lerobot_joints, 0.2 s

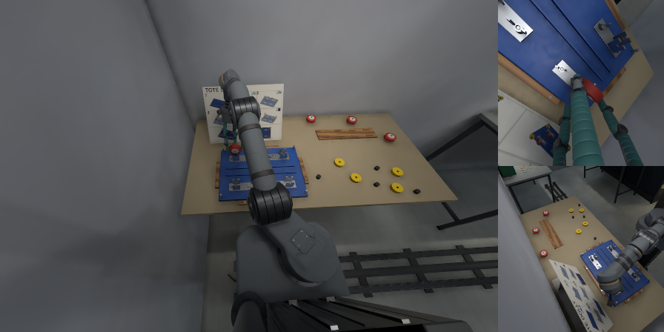R joints -38 26 62 42 -36 118 62, 574 198 93, -35 0 -93, -93 2 35, 69. Torso joints 734. Base. Camera 11 164 737, 56 -4 -83, -6 -100 0
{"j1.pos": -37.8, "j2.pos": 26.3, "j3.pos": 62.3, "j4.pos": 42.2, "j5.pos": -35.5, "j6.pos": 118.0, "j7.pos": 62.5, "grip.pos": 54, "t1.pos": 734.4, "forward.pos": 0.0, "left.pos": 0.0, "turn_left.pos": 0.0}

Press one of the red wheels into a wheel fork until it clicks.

{"j1.pos": -39.5, "j2.pos": 28.4, "j3.pos": 63.5, "j4.pos": 41.4, "j5.pos": -35.3, "j6.pos": 117.3, "j7.pos": 62.3, "grip.pos": 23, "t1.pos": 731.9, "forward.pos": 0.0, "left.pos": 0.1, "turn_left.pos": 0.0}
